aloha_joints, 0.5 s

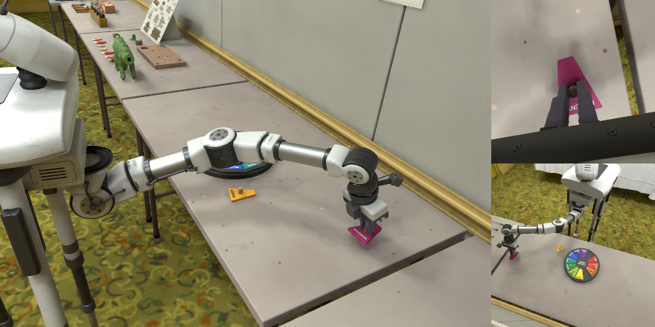R joints -2 107 92 52 94 89 -60, 913 -261 65, 35 7 -93, 17 -99 -1, 12. Torso joints 462. Base. Camera 361 -884 715, 27 81 -53, 95 -29 4
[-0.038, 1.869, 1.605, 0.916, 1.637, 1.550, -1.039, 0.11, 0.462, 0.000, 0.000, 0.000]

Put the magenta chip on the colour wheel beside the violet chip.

[-0.458, 1.934, 1.471, 1.412, 1.543, 1.553, -1.056, 0.00, 0.462, 0.000, 0.000, 0.000]
